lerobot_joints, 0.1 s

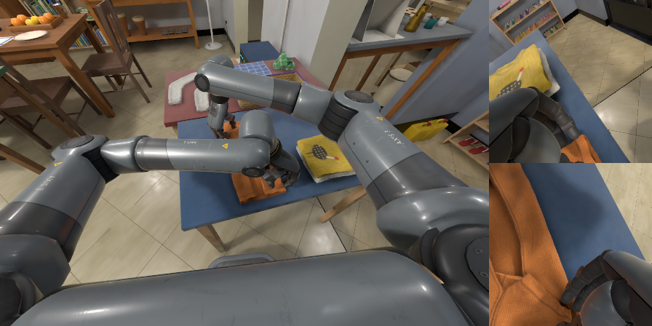R joints 78 26 -67 76 88 -89 -65, 597 2 50, 30 -38 -87, -55 68 -48, 24, tips 17 27 124, 25 67 125, 6 67 124, -14 65 121. L joints 66 31 -71 124 67 -67 23, 349 -139 48, -11 12 -99, -13 98 14, 28, tips 17 -25 124, 25 -69 125, 6 -69 124, -15 -69 121. Torso joints 535. Camera 122 -7 499, 57 -6 -82, -10 -99 0
{"right_j1.pos": 77.9, "right_j2.pos": 26.2, "right_j3.pos": -66.8, "right_j4.pos": 76.3, "right_j5.pos": 88.0, "right_j6.pos": -88.6, "right_j7.pos": -65.2, "right_grip.pos": 25, "right_thumb_x.pos": 16.9, "right_thumb_y.pos": 27.0, "right_thumb_z.pos": 123.8, "right_index_x.pos": 25.3, "right_index_y.pos": 66.9, "right_index_z.pos": 124.9, "right_middle_x.pos": 5.6, "right_middle_y.pos": 67.1, "right_middle_z.pos": 124.3, "right_ring_x.pos": -14.2, "right_ring_y.pos": 65.4, "right_ring_z.pos": 121.1, "left_j1.pos": 66.3, "left_j2.pos": 31.3, "left_j3.pos": -71.2, "left_j4.pos": 123.7, "left_j5.pos": 66.8, "left_j6.pos": -67.0, "left_j7.pos": 22.9, "left_grip.pos": 29, "left_thumb_x.pos": 17.1, "left_thumb_y.pos": -24.7, "left_thumb_z.pos": 123.7, "left_index_x.pos": 25.5, "left_index_y.pos": -68.7, "left_index_z.pos": 124.6, "left_middle_x.pos": 5.6, "left_middle_y.pos": -69.2, "left_middle_z.pos": 124.4, "left_ring_x.pos": -14.6, "left_ring_y.pos": -69.3, "left_ring_z.pos": 121.1, "t1.pos": 534.7}

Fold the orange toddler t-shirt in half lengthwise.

{"right_j1.pos": 78.0, "right_j2.pos": 26.2, "right_j3.pos": -66.8, "right_j4.pos": 76.2, "right_j5.pos": 88.0, "right_j6.pos": -88.7, "right_j7.pos": -65.2, "right_grip.pos": 28, "right_thumb_x.pos": 16.9, "right_thumb_y.pos": 25.3, "right_thumb_z.pos": 123.8, "right_index_x.pos": 25.3, "right_index_y.pos": 68.1, "right_index_z.pos": 125.0, "right_middle_x.pos": 5.6, "right_middle_y.pos": 68.4, "right_middle_z.pos": 124.3, "right_ring_x.pos": -14.7, "right_ring_y.pos": 68.7, "right_ring_z.pos": 121.2, "left_j1.pos": 66.3, "left_j2.pos": 31.3, "left_j3.pos": -71.2, "left_j4.pos": 123.7, "left_j5.pos": 66.8, "left_j6.pos": -67.1, "left_j7.pos": 22.9, "left_grip.pos": 29, "left_thumb_x.pos": 17.0, "left_thumb_y.pos": -24.1, "left_thumb_z.pos": 123.6, "left_index_x.pos": 25.6, "left_index_y.pos": -68.6, "left_index_z.pos": 124.6, "left_middle_x.pos": 5.6, "left_middle_y.pos": -69.0, "left_middle_z.pos": 124.4, "left_ring_x.pos": -14.7, "left_ring_y.pos": -70.0, "left_ring_z.pos": 121.2, "t1.pos": 534.7}
